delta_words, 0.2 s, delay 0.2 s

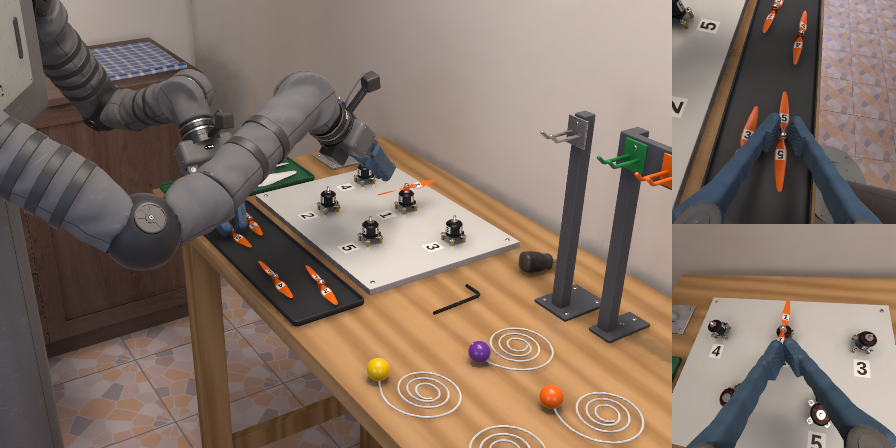R 78 589 1364, 51 68 52, 72 0 -70, 0. L -181 676 1326, 35 73 -58, -86 0 -52, 10. Camera 1520, 0 45 89, 100 1 0

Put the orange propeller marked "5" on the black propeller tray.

R right 0 L right 0 open 15
